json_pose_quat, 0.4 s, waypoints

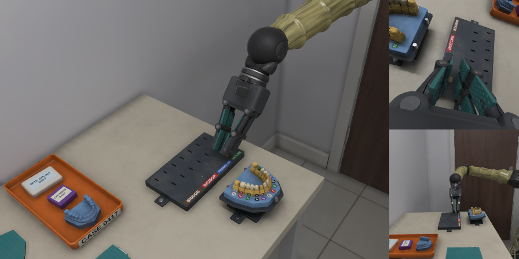R 674 -302 51, 42 52 -74, 78 -62 0, 15. Base. Camera 687 355 635, 6 -77 -63, -100 -3 -6
{"arm": {"position": [0.674, -0.302, 0.051], "rotation": [0.155, -0.840, -0.407, -0.324], "gripper": 0.015}, "base": [0.000, 0.000, 0.000]}

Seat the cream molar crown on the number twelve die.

{"arm": {"position": [0.674, -0.302, 0.045], "rotation": [0.156, -0.839, -0.408, -0.324], "gripper": 0.008}}
